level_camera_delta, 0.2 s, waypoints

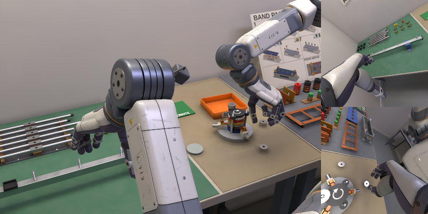R 292 565 897, 0 100 0, 99 0 -11, 29, tips 15 25 125, 24 68 126, 6 69 125, -10 40 66, -22 40 59. L -91 424 543, 0 100 0, 72 0 -70, 96, tips 15 12 123, 21 -106 124, 4 -106 125, -13 -107 122, -28 -104 102. Base. Camera 665, 0 50 86, 100 1 0

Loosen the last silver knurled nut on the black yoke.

R485484521499555500499t500500500i500500500m500500500r500500500l501499501 L500500501500500500500 B500500500
